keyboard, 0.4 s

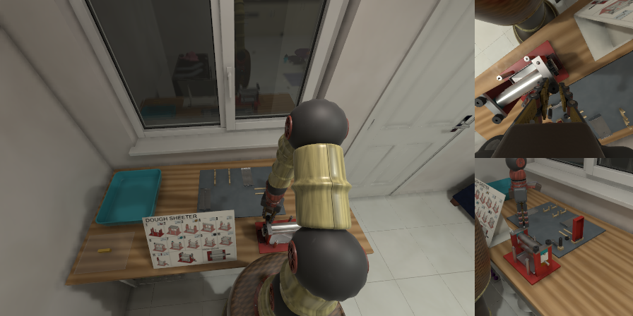R 155 904 423, 0 100 0, -91 0 42, 22. Base. Camera 1092, 0 74 67, 100 0 0

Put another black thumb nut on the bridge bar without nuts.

> f5 s1 x22
